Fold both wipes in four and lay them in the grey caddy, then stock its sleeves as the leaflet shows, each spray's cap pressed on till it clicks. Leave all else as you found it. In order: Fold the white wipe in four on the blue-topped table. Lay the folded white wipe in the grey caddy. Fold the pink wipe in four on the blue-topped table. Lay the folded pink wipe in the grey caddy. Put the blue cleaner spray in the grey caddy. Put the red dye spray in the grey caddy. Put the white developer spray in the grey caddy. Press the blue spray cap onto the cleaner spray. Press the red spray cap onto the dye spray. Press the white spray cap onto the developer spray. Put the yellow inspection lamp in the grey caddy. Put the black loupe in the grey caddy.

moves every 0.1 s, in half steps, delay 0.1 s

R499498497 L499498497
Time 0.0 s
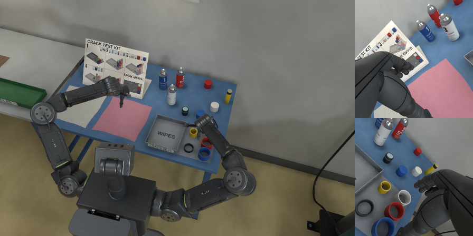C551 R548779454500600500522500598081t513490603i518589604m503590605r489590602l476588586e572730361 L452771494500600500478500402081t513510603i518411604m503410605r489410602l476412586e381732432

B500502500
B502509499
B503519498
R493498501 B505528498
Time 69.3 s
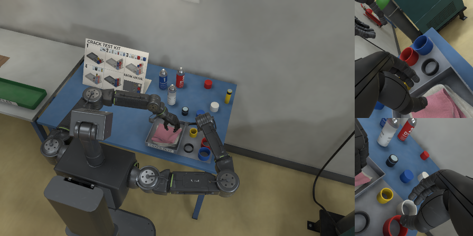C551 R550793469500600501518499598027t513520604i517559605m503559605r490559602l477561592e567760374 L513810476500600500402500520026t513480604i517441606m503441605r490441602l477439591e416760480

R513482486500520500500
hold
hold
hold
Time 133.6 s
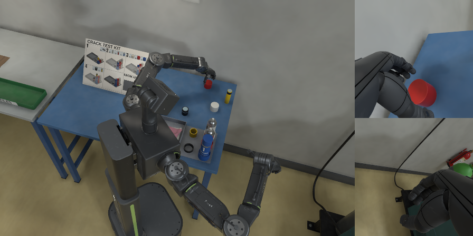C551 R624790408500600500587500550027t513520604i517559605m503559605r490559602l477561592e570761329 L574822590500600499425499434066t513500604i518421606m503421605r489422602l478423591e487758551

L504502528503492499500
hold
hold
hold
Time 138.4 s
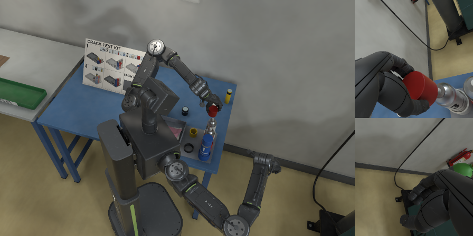C551 R624790408500600500587500550027t513520604i517559605m503559605r490559602l477561592e571761330 L567785489500600501401500483041t513485604i518432605m504432605r489437602l477435592e490730541

L488520402499516502500e560488461
L492542437499510502500e548504476
L496542472498506499500
hold
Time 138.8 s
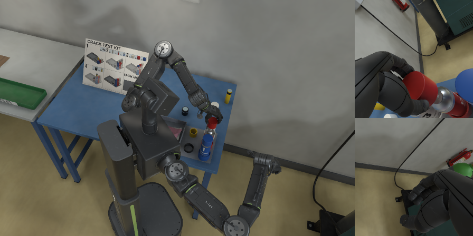C551 R624790408500600500587500550027t513520604i517559605m503559605r490559602l477561592e571761330 L565789473499600501400499492041t513485604i518432605m504432605r489437602l477435592e500726534

hold
hold
hold
L494512499t502471491i500517497
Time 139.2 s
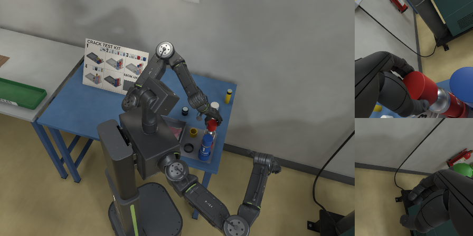C551 R624790408500600500587500550027t513520604i517559605m503559605r490559602l477561592e571761330 L565790473500600500400500493041t513485604i518432605m504432605r489437602l477435592e502727534

L492528498t502469490i500519496m500512497
L492542498t502468489
L494548499t502476494i499515498m500510498
L496544500t502478494i499514498r501504499
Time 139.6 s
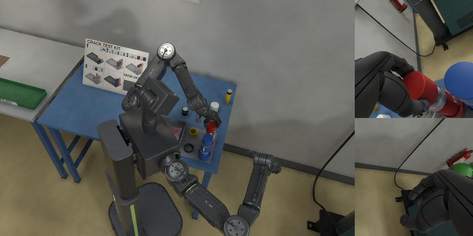C551 R624790408500600500587500550027t513520604i517559605m503559605r490559602l477561592e571761330 L565795472500600500400500493041t513485604i518432605m504431605r489437603l477435592e503729534

L497540501t502477494m500510498
L497530501r500503499
L497526501t501475494i499514498m500509498r500501500
L496526500t501473493i499515498
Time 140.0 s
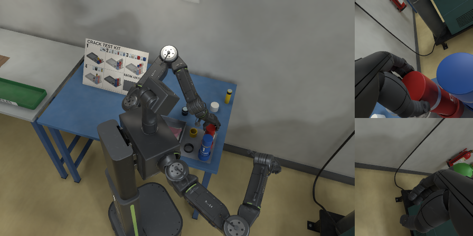C551 R624790408500600500587500550027t513520604i517559605m503559605r490559602l477561592e571761330 L565801472501600500400500492044t513488604i518431605m503431605r489438602l477435592e506733534

L496530500t502469492i499517498m501511498r501502500e512512497
L496530500t503466490i500519497r501505499
Lt503465489i500520497m501512498
hold
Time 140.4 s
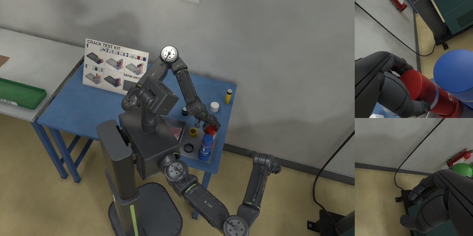C551 R624790408500600500587500550027t513520604i517559605m503559605r490559602l477561592e571761330 L565803472501600500400501492045t514488604i518431605m503430605r489437602l477435592e507734534

hold
L497514501
L497508501t501473493i499515498m500509499r500503500
L498504499t500491499i500505500m500503500r500501500
L498500499t500501500i500499500m500499500r500499500l500499500
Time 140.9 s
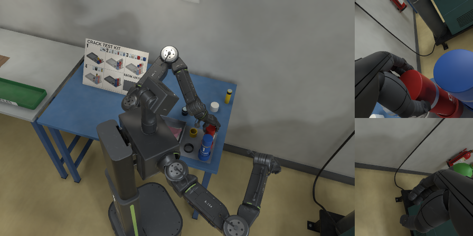C551 R624790408500600500587500550027t513520604i517559605m503559605r490559602l477561592e571761330 L565803472501600500400501492045t514488604i518431605m503430605r489437602l477435592e507734534

L498498499t500501500i500499500r500499500l500498500
Lt500501500i500498500m500498500r500498500l500497500
Lt500501500i500498500m500498500r500497500l500497500
Lt500506500i500495500m500494500r500493500l500493500
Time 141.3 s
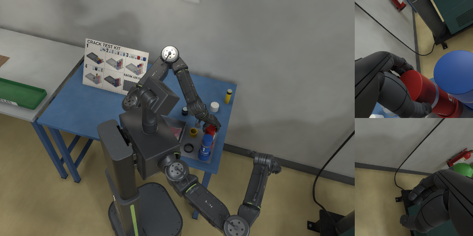C551 R624790408500600500587500550027t513520604i517559605m503559605r490559602l477561592e571761330 L565803472500600500400500493050t514491604i518428605m503428605r489435602l477433592e507734534

Lt499510500i500492500m501491500r501487500l500488498
Lt499508500i500495500m501494500
Lt499504500i500499500m501499500l500495499
Lt499500500
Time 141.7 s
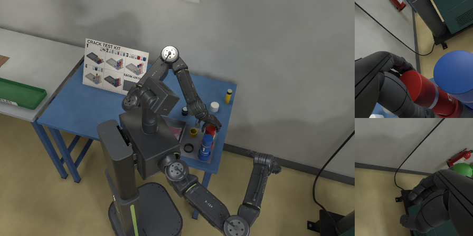C551 R624790408500600500587500550027t513520604i517559605m503559605r490559602l477561592e571761329 L565803472500600500400500493066t513499604i518422605m503420605r490423602l477421590e507734534

hold
L495500502
hold
hold
hold
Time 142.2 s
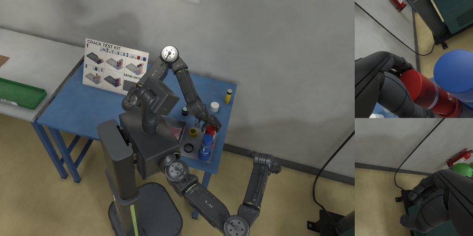C551 R624790408500600500587500550027t513520604i517559605m503559605r490559602l477561592e571761330 L565803472500600500400500493064t513499604i518423605m504422605r490422602l477421590e507734534

hold
L497466501
L498434504t500501500i500499500r500499500l500499500
L500416515
L505426533e453470511
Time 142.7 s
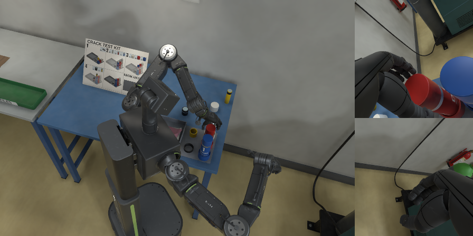C551 R624790408500600500587500550027t513520604i517559605m503559605r490559602l477561592e571761330 L565796472500600500400500492065t513499604i518422605m504422605r490421602l477421590e505732534

L513468568
L521512598
L524544619
L525554626
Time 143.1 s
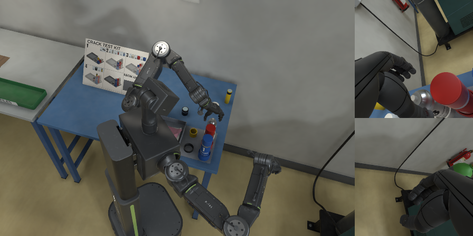C551 R624790408500600500587500550027t513520604i517559605m503559605r490559602l477561592e571761330 L568792484500600500400500493066t512500604i518422605m504422605r490421602l477421590e497730538

L525554626e459550536
L524554624e464546530
L524554624e469544525
L524554624e477544520
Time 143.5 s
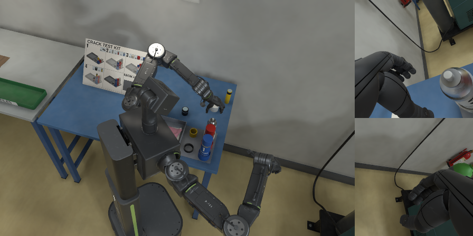C551 R624790408500600500587500550027t513520604i517559605m503559605r490559602l477561592e571761329 L573802506500600499400500493066t512500604i518422605m504422605r490421602l477421590e489740546

L526554624e484542517
L526554624e492538512
L526554624e503538508
L524554619e511538505
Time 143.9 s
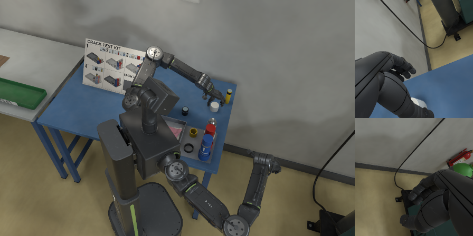C551 R624790408500600500587500550027t513520604i517559605m503559605r490559602l477561592e571761329 L578811527500600499400499493066t512500604i518422605m504422605r490421602l477421590e485747549

L520556600
L515554573
L508538539
L503518517
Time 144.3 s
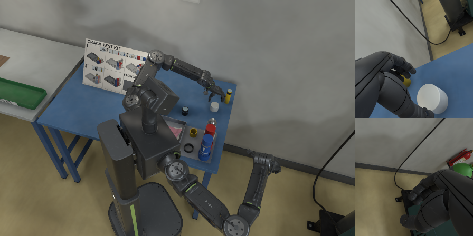C551 R624790408500600500587500550027t513520604i517559605m503559605r490559602l477561592e570761329 L582821544500600499400500493066t512500604i518422605m504422605r490421602l477421590e487753550

L499504502503500499500
hold
hold
L498498499
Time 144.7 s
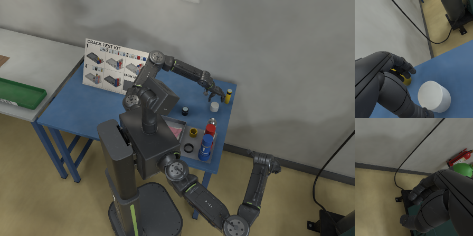C551 R624790408500600500587500550027t513520604i517559605m503559605r490559602l477561592e570761329 L582822545500600500400500493066t512500604i518422605m504422605r490421602l477421590e487755550

L498502499
L498526499
L498552499t500497500i500503500m500503500r500503500l500503501
L498570499t500494500i500506500m500506500r500505500l500505501
L498568499r500505500l500505501e520528496
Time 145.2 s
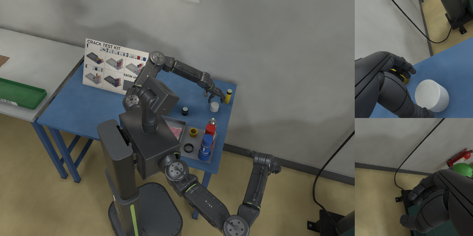C551 R624790408500600500587500550027t513520604i517559605m503559605r490559602l477561592e571761329 L582826545500600500400500493064t513499604i518422605m504422605r490422602l477422591e488757550

L498546499t500495500i500505500m500505500r500505500l500504500
L498522499t500495500i500505500m500505500r500505500l499501499
Lt500495500i500505500m500505500r500505500l499499499
Lt500495500i500505500m500505500r500505500l499498498
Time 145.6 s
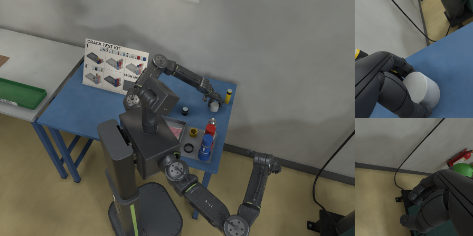C551 R624790408500600500587500550027t513520604i517559605m503559605r490559602l477561592e571761329 L582836545500600500400500493051t513493604i518429605m504429605r490428602l478431593e491760549

Li500502500m499500500r500506500l499500498
Lt501485499i499507500m500502500l499503498
Lt502475496i499512499m500505499
Lt502473495i499515498m500507499
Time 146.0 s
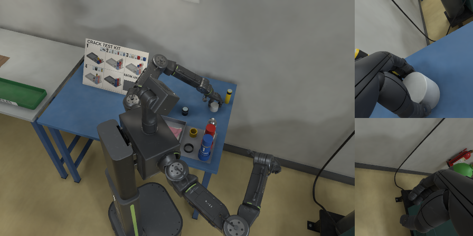C551 R624790408500600500587500550027t513520604i517559605m503559605r490559602l477561592e571761329 L582836545500600500400500493047t513491604i518431605m503431605r490435602l477433592e491760549

Lt502474494i500517497m500510498l500501500
Lt501475494i500519497m500511498r500503500l500503500
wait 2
L499498497
hold
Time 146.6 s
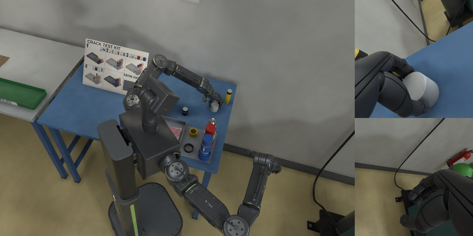C551 R624790408500600500587500550027t513520604i517559605m503559605r490559602l477561592e571761329 L582836545500600500400500493041t512487604i518433605m503433605r490438602l477437591e491760549

hold
hold
L498464499
L497428497
L494396480
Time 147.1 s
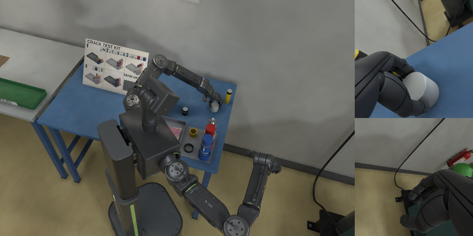C551 R624790408500600500587500550027t513520604i517559605m503559605r490559602l477561592e571761329 L582835545500600500400500493041t512487604i518433605m503433605r490438602l477437591e491760549

L487388457e478442499
L482392430
L478402410
L475410401
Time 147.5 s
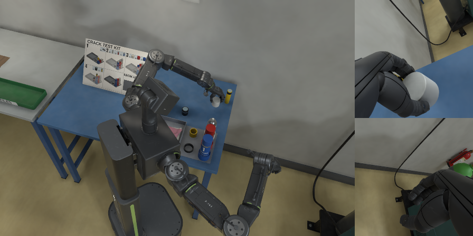C551 R624790408500600500587500550027t513520604i517559605m503559605r490559602l477561592e570761329 L581817539500600501400500493041t512487604i518433605m503433605r490438602l477437591e486751550

L475414396
L475416396
L476416394e509446480
L475418392e514442475
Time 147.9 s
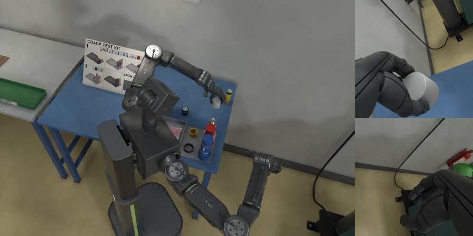C551 R624790408500600500587500550027t513520604i517559605m503559605r490559602l477561592e571761330 L577801522500600501400501493041t512487604i518433605m503433605r490438602l477437591e485743548

L474422389e520442472
L472434384e526446468
L472452384497500501500e533452467
L477492408e534472474
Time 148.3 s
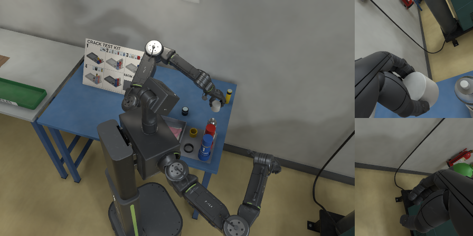C551 R624790408500600500587500550027t513520604i517559605m503559605r490559602l477561592e571761330 L573788503500600501400500493041t512487604i518433605m503433605r490438602l477437591e487733544

L485526438
L491536472
hold
hold
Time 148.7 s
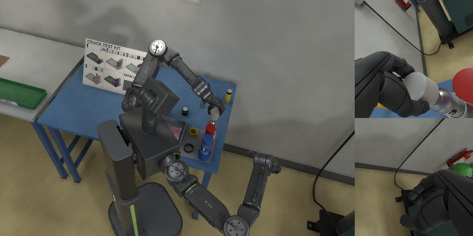C551 R624790408500600500587500550027t513520604i517559605m503559605r490559602l477561592e571761330 L570789490500600500400500492041t512487604i518433605m503433605r490438602l477437591e493730540

hold
hold
L496512500t502471492i499518496m501510498
L494528499t503469491i499520496m501511498
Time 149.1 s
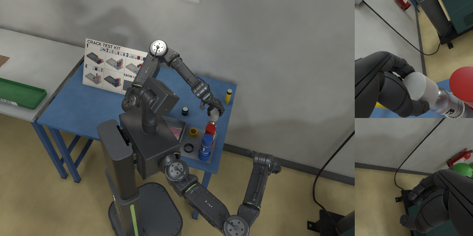C551 R624790408500600500587500550027t513520604i517559605m503559605r490559602l477561592e571761330 L570790489500600500400500492041t512487604i518433605m503433605r490438602l477437591e493730540

L493544501t503468490
L496550500
L497546501
L497538501m500512497r500505499
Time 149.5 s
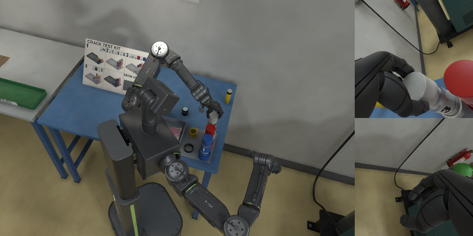C551 R624790408500600500587500550027t513520604i517559605m503559605r490559602l477561592e571761330 L569796489500600500400500492042t512487605i517433605m504432605r490438602l477437591e494733541

L496530500e509508500
L496526500e509508500
L496526500t503466489r500502500
L496532500
